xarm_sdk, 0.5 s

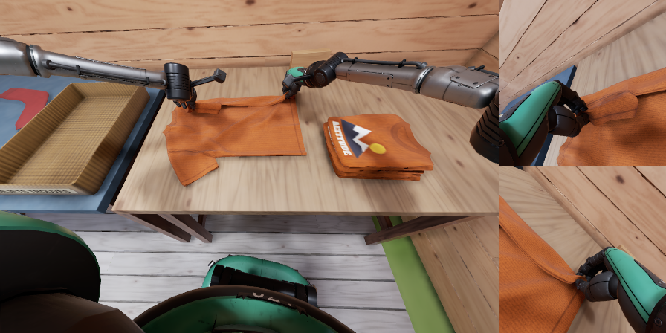R 743 -2 835, 22 14 -97, 84 48 26, 0, tips 17 47 122, 22 60 126, 4 56 124, -12 53 122, -27 55 109. L 603 321 859, 21 15 -97, -80 -55 -25, 0, tips 15 -46 122, 19 -59 125, 4 -56 125, -12 -53 121, -28 -55 109. Base. Head 11 46. Camera 160 16 1220, 53 14 -84, 20 -98 -4
right.set_servo_cartesian([742.6, -1.5, 835.3, 164.8, -0.5, 119.6])
right.set_gripper_position(0)
right.move_thumb(17.4, 46.6, 122.0)
right.move_index(22.1, 59.9, 125.9)
right.move_middle(4.0, 55.7, 123.7)
right.move_ring(-12.3, 53.1, 121.6)
right.move_little(-27.1, 54.6, 109.2)
left.set_servo_cartesian([603.1, 320.6, 858.7, -165.2, 0.4, -55.2])
left.set_gripper_position(0)
left.move_thumb(15.2, -45.6, 121.5)
left.move_index(19.5, -59.4, 125.2)
left.move_middle(3.9, -56.2, 124.8)
left.move_ring(-12.4, -52.9, 121.4)
left.move_little(-27.9, -54.8, 109.3)
base.move(0.0, 0.0, 0.0)
head.move(11.5, 45.9)

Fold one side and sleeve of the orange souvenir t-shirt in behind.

right.set_servo_cartesian([741.2, -1.6, 833.3, 164.9, 0.1, 120.0])
right.move_thumb(18.8, 70.0, 109.2)
right.move_index(20.1, 41.8, 118.1)
right.move_middle(4.5, 50.3, 121.1)
right.move_ring(-12.3, 54.0, 121.6)
right.move_little(-27.0, 54.5, 109.2)
left.set_servo_cartesian([599.3, 320.7, 852.2, -165.5, 0.0, -54.2])
left.move_thumb(19.4, -68.2, 109.5)
left.move_index(20.2, -42.4, 118.8)
left.move_middle(4.3, -49.1, 121.3)
left.move_ring(-12.4, -53.3, 121.4)
left.move_little(-27.8, -55.3, 109.4)
base.move(0.2, -0.1, 0.0)
